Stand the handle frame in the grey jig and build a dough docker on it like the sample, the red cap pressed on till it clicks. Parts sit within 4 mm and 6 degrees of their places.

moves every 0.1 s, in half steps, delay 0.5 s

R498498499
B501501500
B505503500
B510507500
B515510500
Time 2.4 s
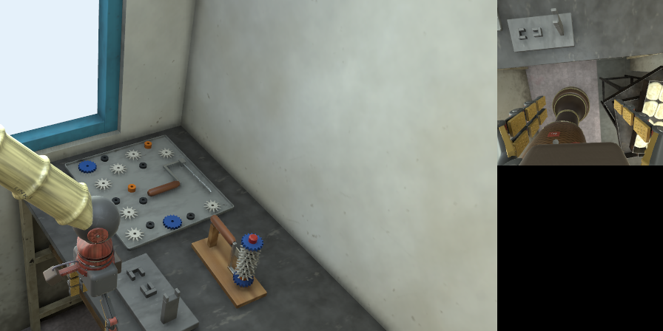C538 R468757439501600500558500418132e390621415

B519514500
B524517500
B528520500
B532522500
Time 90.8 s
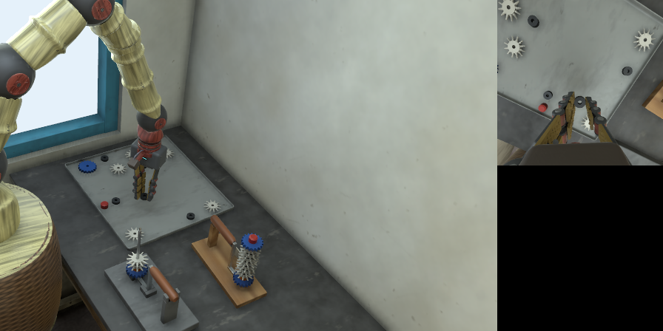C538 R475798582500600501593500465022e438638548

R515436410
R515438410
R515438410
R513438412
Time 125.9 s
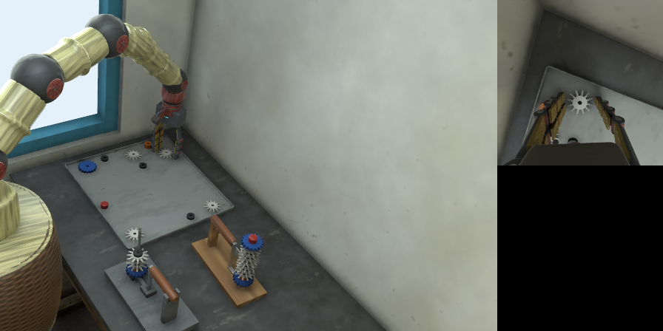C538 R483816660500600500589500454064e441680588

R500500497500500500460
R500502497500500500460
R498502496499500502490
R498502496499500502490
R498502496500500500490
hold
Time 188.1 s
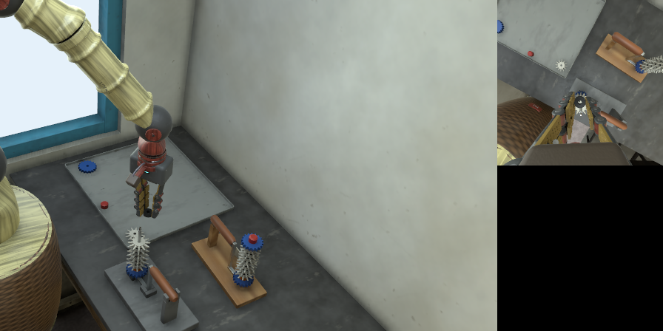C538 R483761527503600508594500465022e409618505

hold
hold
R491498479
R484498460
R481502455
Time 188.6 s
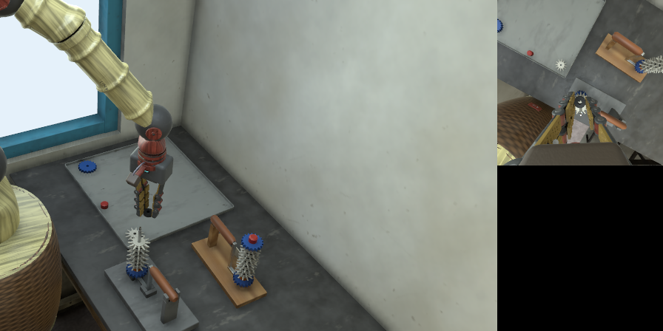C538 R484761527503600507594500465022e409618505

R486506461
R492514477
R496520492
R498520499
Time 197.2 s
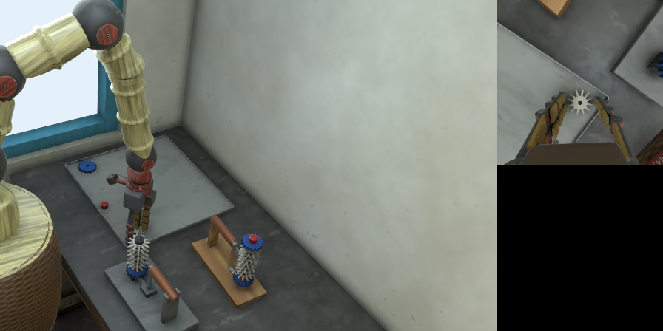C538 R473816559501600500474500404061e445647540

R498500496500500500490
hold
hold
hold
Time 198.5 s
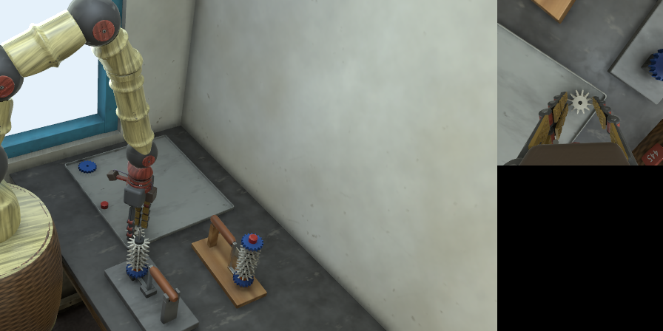C538 R473812559500600500473500404053e442643537

R504472481500460500500
R503470478500462500500
R503470478500462500500
R504470481500460500500
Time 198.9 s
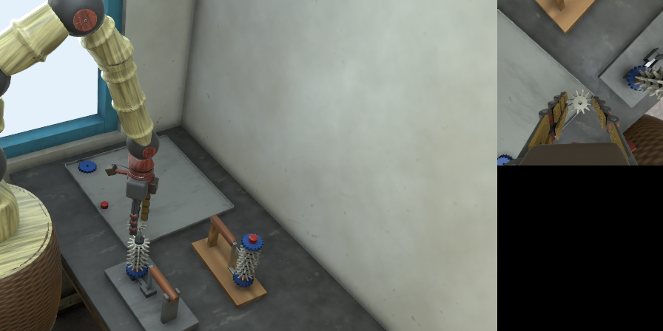C538 R474800554500600500488500401053e436635530

R505472482500460500500
R505472482500460500500
R504470481500460500500
R502470480500460500500
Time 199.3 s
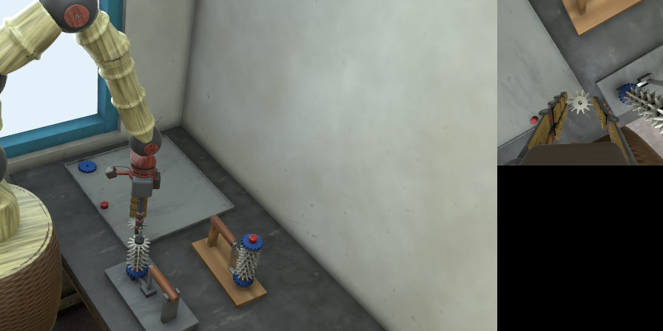C538 R475794550500600500520500402053e433632526

R504470481500460500500
R504470481500460500500
R504472481500462500500
R504472481500462500500
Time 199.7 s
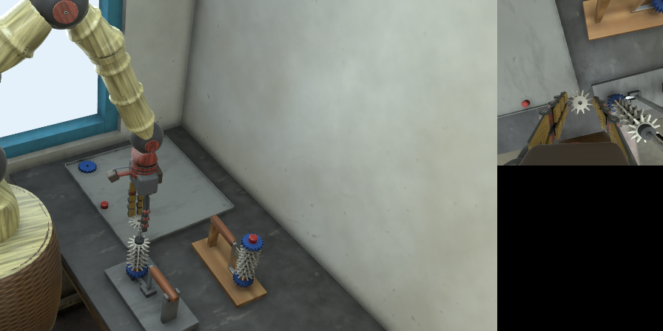C538 R476789546500600500547500412053e430629522

R504472481500460500500
R504472481500460500500
R504474483500460500500
R503476485498460499500
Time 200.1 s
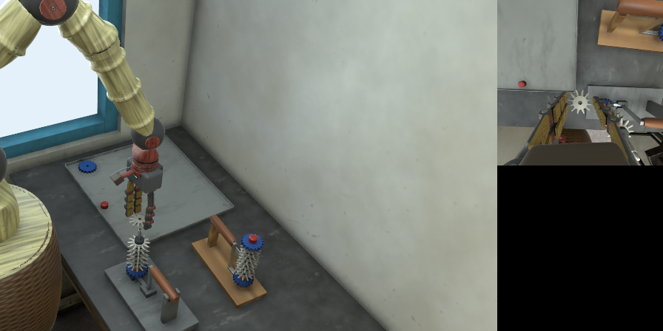C538 R477783543500600500568500427053e426625518

R502480487498460499500
R503478485500462500500
R506462475500472500500
R509442463500482500500
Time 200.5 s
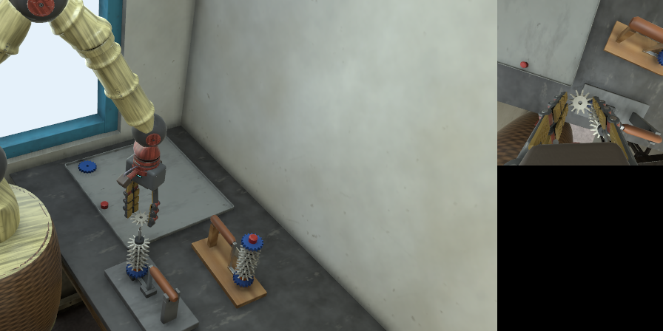C538 R478777539500600501588500452053e422623514

R510436458500490500500
R507444463
R503466478
hold
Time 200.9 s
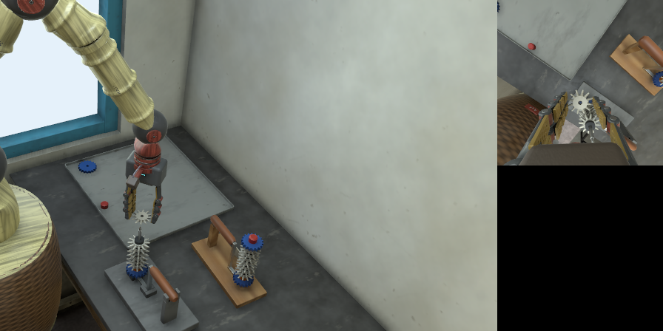C538 R479773536500600500598500480053e419621512

R501498498
hold
hold
hold
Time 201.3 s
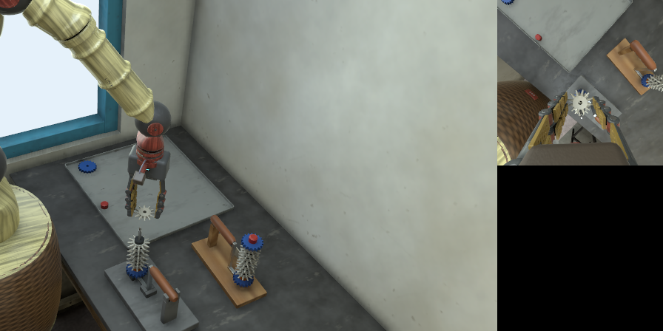C538 R481763529501600501599499489053e411618507

hold
hold
hold
R495498479
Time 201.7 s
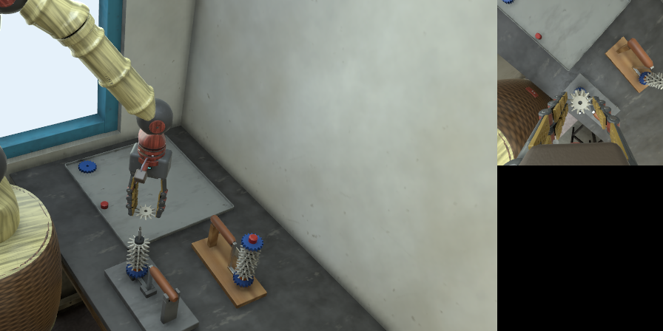C538 R482761527500600500599500488053e410617507

R490498459
R490502451
R492508460
R496516478
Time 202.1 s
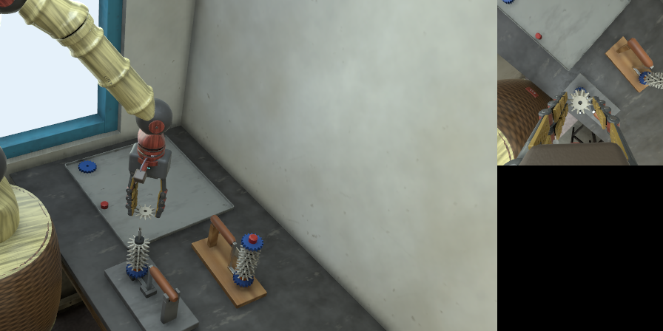C538 R481760527500600500599500488053e410617507

R499520492
R498518499
R498514499
R497508498
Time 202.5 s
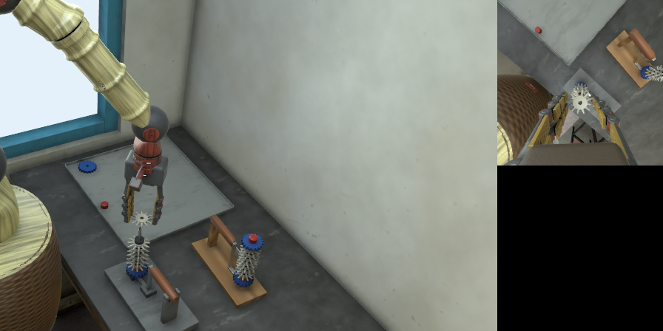C538 R480761520500600501599500488053e408617505

R497504498
R498502499
R498502499
R500502500
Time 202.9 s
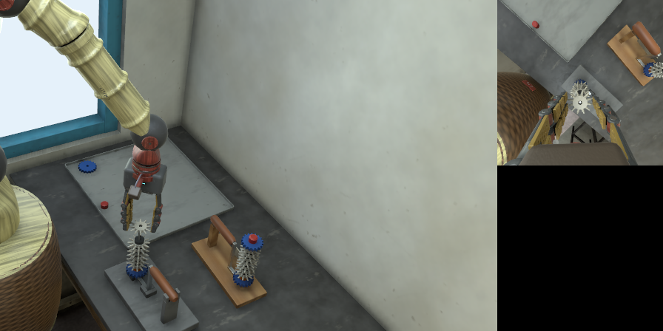C538 R480765518500600500599500488053e411618505

hold
hold
hold
R497514498
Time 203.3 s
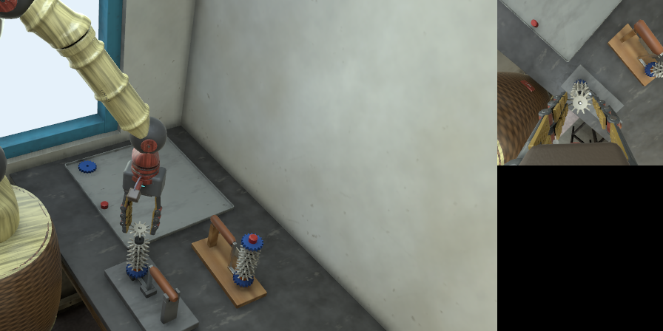C538 R480767518500600500599500488053e412618505

R497532498
R497536498
R498524499500500500511
R498510499
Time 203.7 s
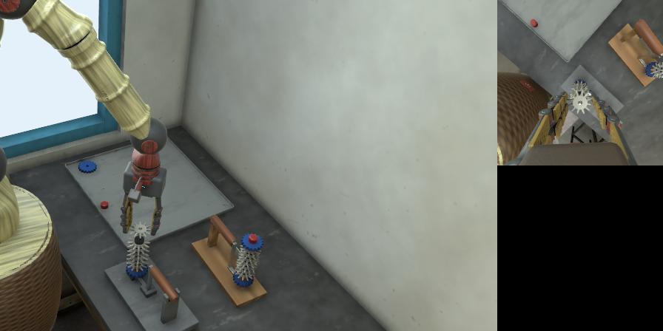C538 R480767518500600500599500488053e413619505

hold
hold
hold
hold
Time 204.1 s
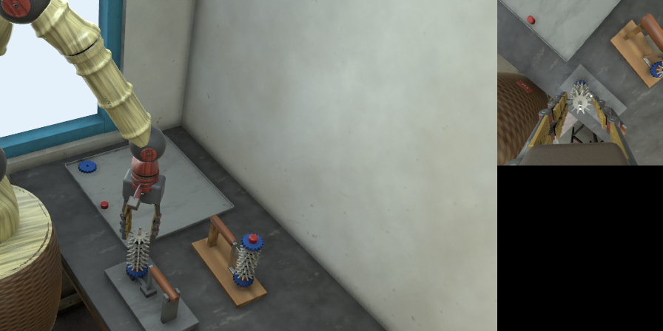C538 R480773518500600500599500488053e417620506

hold
hold
R498468499
R498442503500500500470
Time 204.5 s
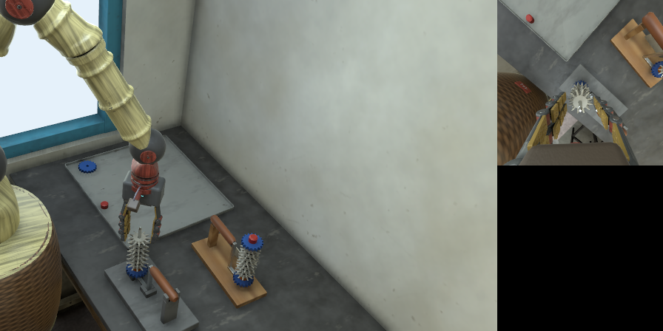C538 R480775518500600500599500488063e419621506

R497436522500496500500
R491456547502488501500
R493488579502482501500
R493516600502478501500
R490530611503474502500
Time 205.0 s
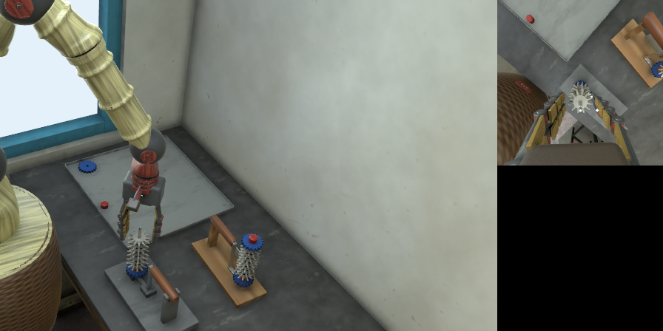C538 R480773518500600500599500488065e417620506

R489530610504474501500
R487528608504474501500
R486528607504474501500
R487530608504474501500
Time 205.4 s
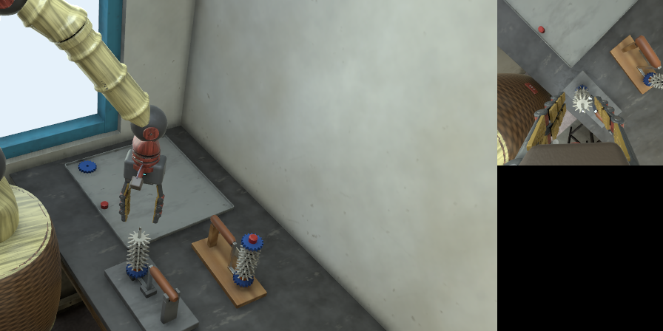C538 R479764527500600500600500495060e411618507

R489530610504474501500
R489530610504474501500
R489528610506474502500
R489530610506474502500
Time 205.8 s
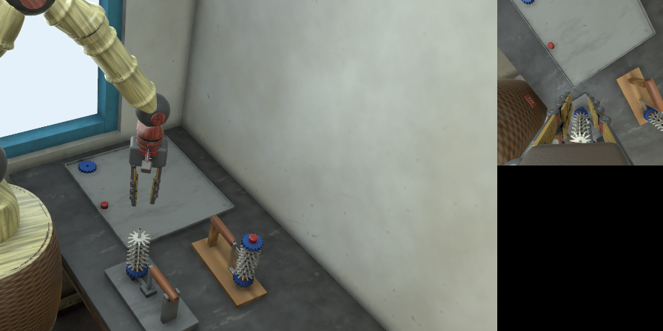C538 R478770548499600500599501511034e418621517

R490530608504474501500
R490530608504474501500
R490528608504474501500
R490528608504474501500
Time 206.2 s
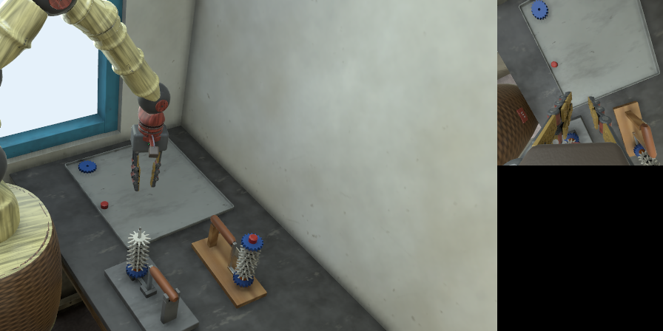C538 R475777574498600501595501532035e425627530

R490528608504474501500
R490528608504476501500
R492528609504476501500
R492530609504474501500
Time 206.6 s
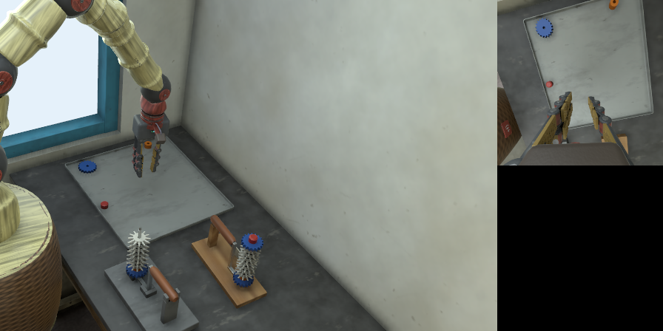C538 R472784597497600502587502549035e429634545

R492530609506474502500
R489528605506474502500
R490526601504476501500
R491526604503484500500
